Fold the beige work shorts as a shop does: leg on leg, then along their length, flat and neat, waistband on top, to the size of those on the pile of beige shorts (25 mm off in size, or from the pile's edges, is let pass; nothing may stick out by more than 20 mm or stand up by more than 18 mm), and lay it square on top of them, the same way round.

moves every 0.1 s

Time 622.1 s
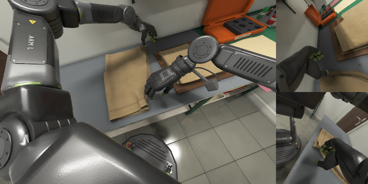C560 R514594295494600499404494475035t515522625i521572625m504572625r487572622l472574609e601550259 L509597389508600506417510445050t515486624i521421625m504420625r488420622l472418609e429525325 E529552

R499494498501500497500 L493497497
R499495498501500496500 L492498497498501502500
R498496498501500496500 L492498497499501503500
R496496497501500496500 L491498496498501503500
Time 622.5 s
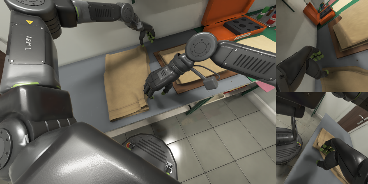C560 R514592295499600500403499475035t515522625i521572625m504572625r487572622l472574609e600546261 L506596388505600503416506446050t515486624i521421625m504420625r488420622l472418609e427525325 E529552

R494497497501500497500 L491498496498501503500
R493497496501500497500 L490498496498501503500
R493497496501500497500 L490498496499501503500
R492497496501500496500 L489498495499501503500
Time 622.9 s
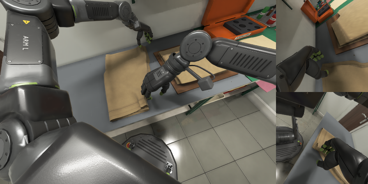C560 R511592294503600501403504475035t515522625i521572625m504572625r487572622l472574609e598544263 L502596387501600501415501447050t515486624i521421625m504420625r488420622l472418609e426525324 E529552

R492498496501500496500 L488498495499501502500
R492498496501500496500 L488498495498501502500
R492499496501500497500 L489499496498501503500
R492500496501500497500 L490498496498501503500
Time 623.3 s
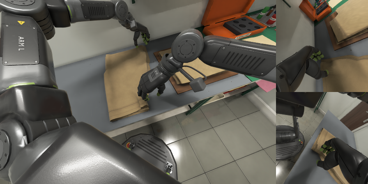C560 R508591293509600502404509475035t515522625i521572625m504572625r487572622l472574609e594541265 L497596385498600498415497448050t515486624i521421625m504420625r488420622l472418609e423525323 E529552

R493502496501500497500 L490499496499501503500
R492504496 L490499496499501503500
R493507496501500499500 L490499496499501503500
R495509497501500499500 L490500497499501502500
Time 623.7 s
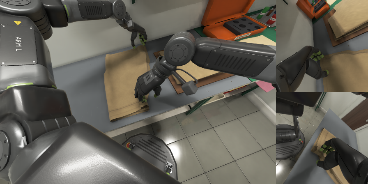C560 R505593292512599503404512475035t515522625i521572625m504572625r487572622l472574609e592540267 L492596384494600497414493449050t515486624i521421625m504420625r488420622l472418609e421524322 E529552

R497509497501500498500 L490502496499501502500
R498508498e496500502 L492503497499501502500
R499508499e498501501 L494504497499501502500
R501507499 L497505498
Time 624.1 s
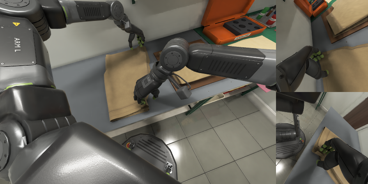C560 R504597292514599504404514475035t515522625i521572625m504572625r487572622l472574609e590541268 L489598384491599495414490451050t515486624i521421625m504420625r488420622l472418609e420525322 E529552

R502508499 L499506499
R503507500 L501505500
R503507500 L503506499
R504507500 L504507499
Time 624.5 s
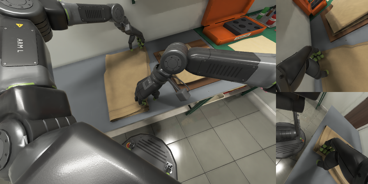C560 R505601292514599504404514475035t515522625i521572625m504572625r487572622l472574609e591543267 L489601384491599495414489451050t515486624i521421625m504420625r488420622l472418609e420526323 E529552

R505506500 L504507499
R504503500 L503503499
R502501499
L500500499
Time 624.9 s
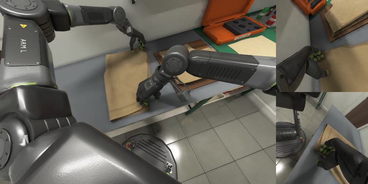C560 R506603292514599504404514475035t515522625i521572625m504572625r487572622l472574609e591544267 L490603384491599495414490451050t515486624i521421625m504421625r488420622l472418609e421527323 E529552

hold
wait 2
L501499499
R501500499
L502500500
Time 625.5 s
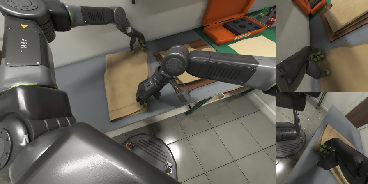C560 R506603292514599504404514475035t515522625i521572625m504572625r487572622l472574609e592544267 L490603384491599495414490451050t515486624i521421625m504421625r488420622l472418609e422527323 E529552

R502501499 L503500500
R502501499 L503499500
R502501499 L503499499
R502501499 L504499499
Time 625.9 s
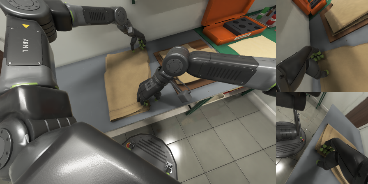C560 R507604292514599504404514475035t515522625i521572625m504572625r487572622l472574609e592545267 L491604384491599495414489451049t515486624i521422625m504420625r488420622l472418609e423527324 E529552

L504500499i500499500
R502501500 L503500500
L503500500i500498500
R502501499
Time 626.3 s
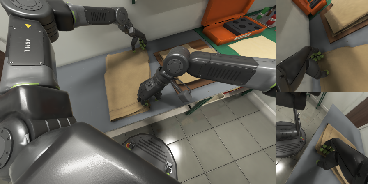C560 R507604293514599504404514475035t515522625i521572625m504572625r487572622l472574609e592545267 L493604385491599495414490451049t515486624i521422625m504420625r488420622l472418609e424528324 E529552

R502500499 L502499499
Li500498500
Ri500501500 Li500498500
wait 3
R501493499499500501500t500499500i500501501m501501501r500502500l500501500 L500493498501499499500i500498500
